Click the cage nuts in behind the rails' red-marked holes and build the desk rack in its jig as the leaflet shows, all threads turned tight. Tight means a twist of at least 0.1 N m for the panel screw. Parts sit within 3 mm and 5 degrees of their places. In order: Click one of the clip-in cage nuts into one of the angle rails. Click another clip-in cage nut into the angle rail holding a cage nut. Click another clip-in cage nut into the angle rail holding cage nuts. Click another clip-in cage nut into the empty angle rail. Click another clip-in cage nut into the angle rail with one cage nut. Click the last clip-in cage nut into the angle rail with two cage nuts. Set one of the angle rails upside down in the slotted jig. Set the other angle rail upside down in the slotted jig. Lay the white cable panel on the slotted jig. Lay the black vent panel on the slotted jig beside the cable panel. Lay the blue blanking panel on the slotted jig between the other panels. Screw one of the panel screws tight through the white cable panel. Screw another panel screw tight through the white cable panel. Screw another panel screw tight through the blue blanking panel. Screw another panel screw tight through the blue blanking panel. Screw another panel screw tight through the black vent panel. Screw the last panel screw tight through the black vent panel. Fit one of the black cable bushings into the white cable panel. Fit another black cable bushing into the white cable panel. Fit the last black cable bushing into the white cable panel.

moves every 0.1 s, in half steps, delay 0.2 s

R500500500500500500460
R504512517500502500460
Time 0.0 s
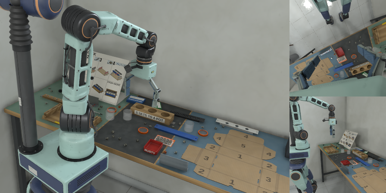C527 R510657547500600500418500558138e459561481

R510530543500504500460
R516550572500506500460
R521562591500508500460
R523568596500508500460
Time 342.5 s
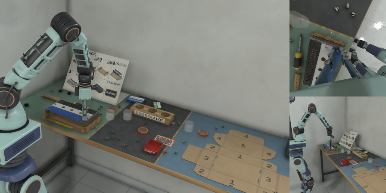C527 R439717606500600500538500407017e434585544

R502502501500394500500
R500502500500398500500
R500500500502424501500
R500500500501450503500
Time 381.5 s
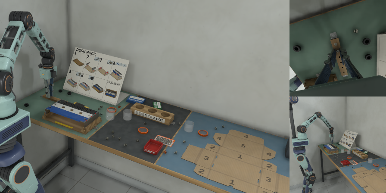C527 R368732686500600500540500591016e358601623

R499504502500500500495
R499504502500500500495
hold
hold
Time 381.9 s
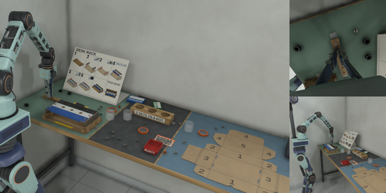C527 R368732686500600500540500591010e358601623

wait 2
R500466500e508480486
R501430498500492500500
R506410490499462502500
R512420481497428501500
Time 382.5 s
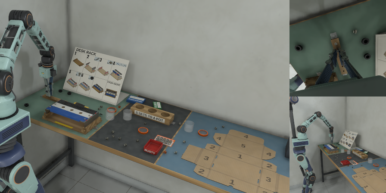C527 R368725686500600500538499592009e359597620

R518450477498404499500
R520482474498394499500
R519500471497392501500
R518502473499394502500
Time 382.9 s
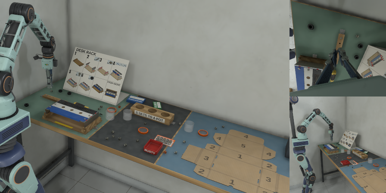C527 R371713682501600500484500599009e364590613

R516500476499404502500
R515500480500418500500
R511500485498440499500
R506500490500460500500
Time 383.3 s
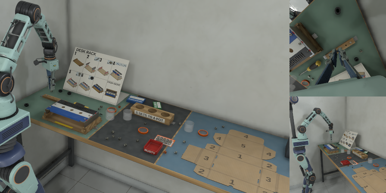C527 R374713676500600500422500562009e373587609

R506500492500466500500
R506500490500460500500
R511500485500440500500
R513500479499418502500
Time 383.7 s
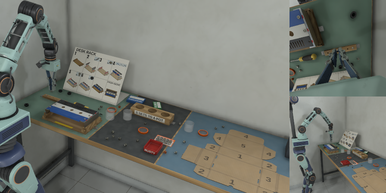C527 R376713674500600500406500533009e377586607

R516500476499408502500e545500480
R516500476500412500500e543500479
R514500482500428500500
R510500487498448499500
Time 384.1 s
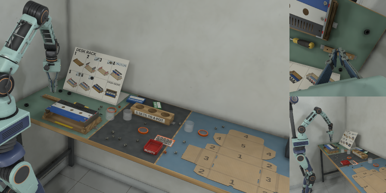C527 R379713669500600500403500474009e384586604

R506502490498464499500
R504500491500466500500
R507500488500452500500
R511500483500432500500
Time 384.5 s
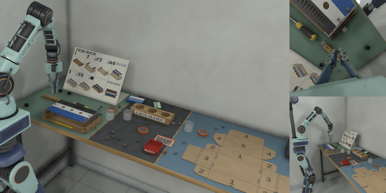C527 R381713666500600500420500440009e389586601

R516502478499414502500
R519500475499406502500
R516500478500418500500
R511500485500436500500
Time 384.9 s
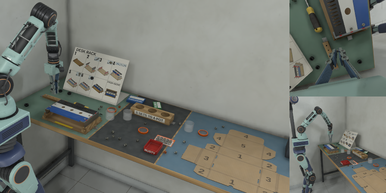C527 R384713663500600500463500407009e394586597

R507500488500454500500
R506500490500462500500
R506500490500460500500
R507500488500450500500e528510486
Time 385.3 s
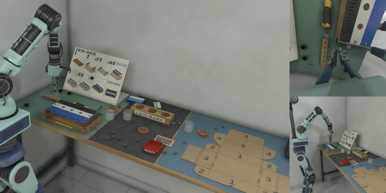C527 R386713659500600500507500400009e400587593

R512500481500428500500
R519500475500406500500
R520500474499394502500
R518502473499394502500
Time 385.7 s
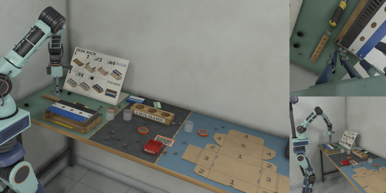C527 R389713656500600500551500414009e406588590

R518502473500396500500
R516502476500408500500
R511506483500430500500
R507510488500452500500
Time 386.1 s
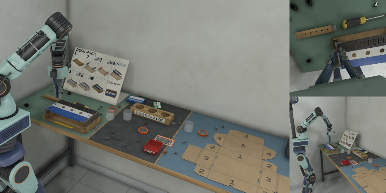C527 R393713650500600500596501474009e415592583

R503506493498476499500
R503502497498492499500
R500500500
hold
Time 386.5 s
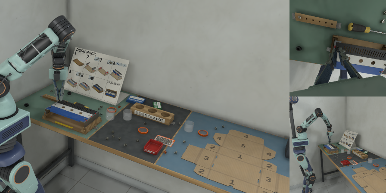C527 R394715648500600499600500504009e419595580

hold
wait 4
R502502510e507510503
R502506516
R501510513
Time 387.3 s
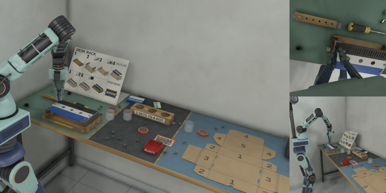C527 R394715648500600499600500504009e419595580

R500510506
R500506500
hold
hold
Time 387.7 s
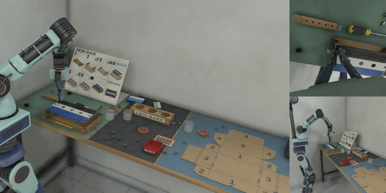C527 R394716650500600499600500504009e420597582

R500500500499500502500
hold
hold
R499500502
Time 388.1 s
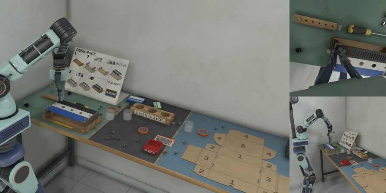C527 R394717650500600500600500504010e420597582

R501500503
R501504503
R499506502
R499506502
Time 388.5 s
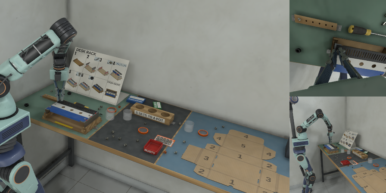C527 R394717650499600500600501504009e420598582

hold
hold
R499504502500514500500
R499504502500536500500
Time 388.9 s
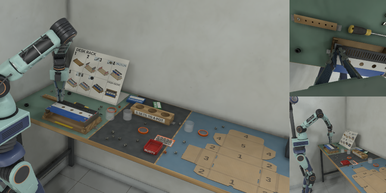C527 R394717650500600500600500504009e420598582

R499504502500566500500
R499504502501592498500
R499504502501602498500
R499504502501606498500
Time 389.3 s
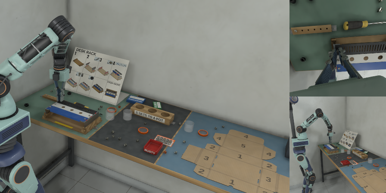C527 R394717650500600500592500460009e416594584

R502504501498606499500
R502504501498606499500e468482515
R502504501499606497500
R502504501499606497500
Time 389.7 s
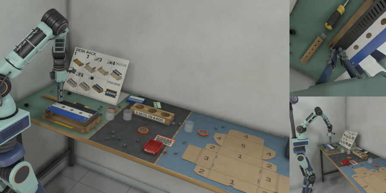C527 R394717650499600499546499411009e410590586

R502504501499606497500
R503504499499608497500
R501502498499606497500
R501502498498606499500
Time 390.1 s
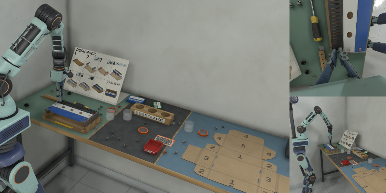C527 R394717651500600499461499408009e400585590

R501502498498608499500e470490514
R501502498499606497500
R501502498499604497500
R501502498498604499500
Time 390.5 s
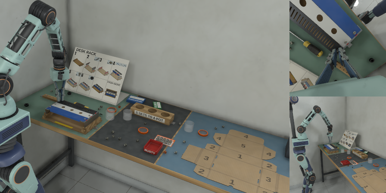C527 R394717651500600499407499463009e393582593

R501502498498604499500
R501502498498604499500
R499502497498604499500
R499502497498606499500
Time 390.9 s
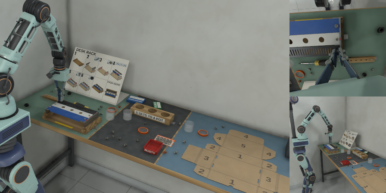C527 R394717651499600499405499530009e388581595

R498502499498604499500
R498502499498606499500
R498502499499604497500e472498510
R498502499499604497500
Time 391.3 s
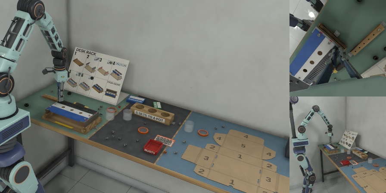C527 R395717651499600499454500589009e380580597

R498502499500604500500
R498502499500604500500
R497500501498606499500
R497500501498606499500
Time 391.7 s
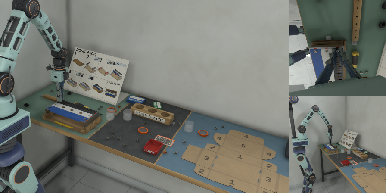C527 R394718650499600500529500596009e374579599

R499500502498604499500
R499500502501604498500
R499500502499604497500
R499500502498598499500
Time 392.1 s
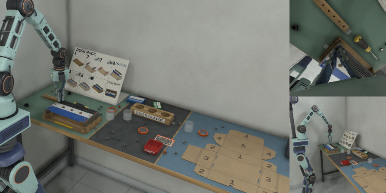C527 R394718650499600500593501538009e365580603

R499500502500560500500
R501500503501522498500
hold
R501500503500500500500
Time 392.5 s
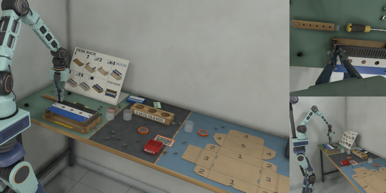C527 R394718650500600500600500492009e360581605

R501500503502496501510
R501500503502484501507
R499500502500464500500
R501500498500434500500
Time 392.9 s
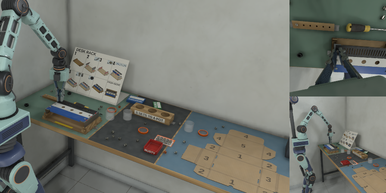C527 R394718651500600500600500494013e360581605

R501500498500408500500
R501500498500396500500
R499500502499394502500e541494485
R500500500499394502500
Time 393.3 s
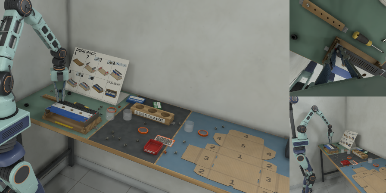C527 R394718650500600500589500546017e364580603

R503500499501394503500
R498500499501396503500
R500500500500394500500
R500500500500394500500
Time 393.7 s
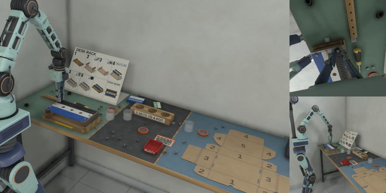C527 R394718651499600500530501595017e372579600

R500500500499394502500
R500500500499394502500
R500502500501394503500
R500502500501394503500
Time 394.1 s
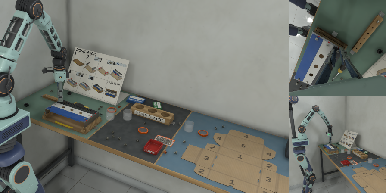C527 R394717651499600499444501583017e380580598

R501500498499394502500
R500500500500394500500
R500500500502394501500e538508486
R500500500499396502500
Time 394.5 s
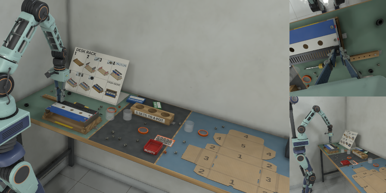C527 R394718651499600499402500518017e387581595

R501500498499396502500
R500500500502394501500
R500500500502392501500
R500502500499392502500
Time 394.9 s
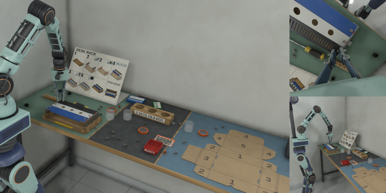C527 R394718650500600499412499452017e393582593

R500502500499394502500
R500500500500394500500
R500500500502396501500e539518484
R500500500502394501500
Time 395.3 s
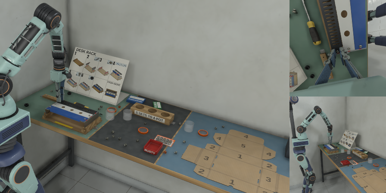C527 R395718650500600499474499404017e401585590

R500500500499394502500
R498500499499394502500
R500500500502394501500
R500502500502394501500
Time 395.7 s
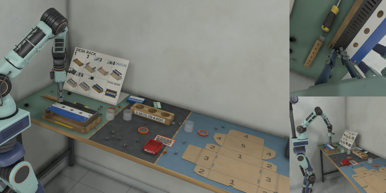C527 R394717650500600499550499413017e409589587

R500500500500394500500e538532486
R500500500499394502500
R500500500499398502500
R500500500502422501500
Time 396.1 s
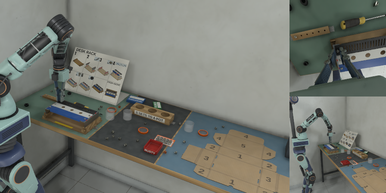C527 R394718650500600500597500475017e416595584

R500502500502452501500
R500502500500478500500
hold
hold
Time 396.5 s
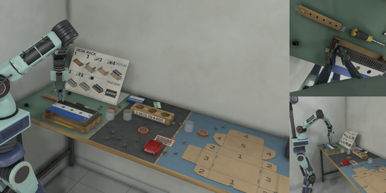C527 R395718650500600500597500525017e422599581

R500500500500500500500
hold
R500500500500502500483
R500500500500516500500
R500500500500534500500
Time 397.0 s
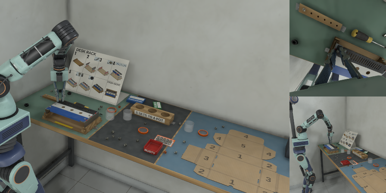C527 R394718650500600500597500526017e422600582

R500500500500566500500
R500500500500594500500
R498500499498606499500e469474513
R500500500498608499500
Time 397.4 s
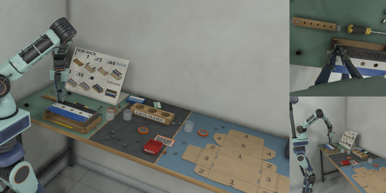C527 R395718650500600500599500489017e419597583

R500500500499610497500
R500500500499608497500
R500500500501608498500
R501500498501610498500
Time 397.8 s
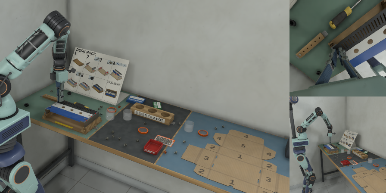C527 R394718650500600499561499421009e412591586

R500500500498608499500e468482515
R500500500498608499500
R501500498498610499500
R501500498499608497500
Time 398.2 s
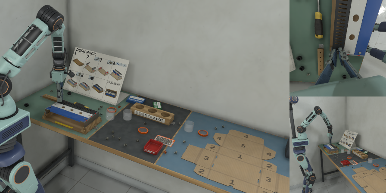C527 R394718651499600499485499401009e404587588

R501500498498608499500
R501500498498610499500
R501500498496610498500
R501500498496606498500
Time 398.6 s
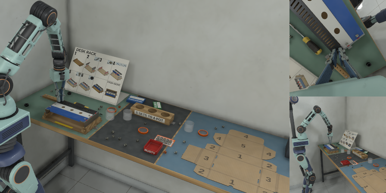C527 R394718651499600500418499443009e396583592

R501500498498608499500e469492511
R499500497499608497500
R499500497499610497500
R499500497498608499500
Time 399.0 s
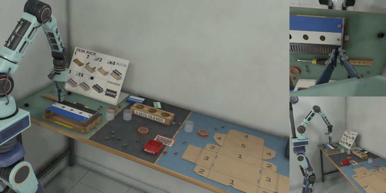C527 R394718651499600499402499520009e389581595

R499500497498610499500
R500500500498610499500
R500500500499608497500e470498509
R500500500499608497500
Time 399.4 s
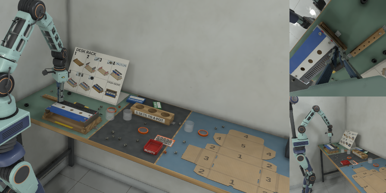C527 R394718651499600499447500585009e381580597

R500498500498608499500
R500498500500608500500
R500498500499608497500
R500498500499608497500
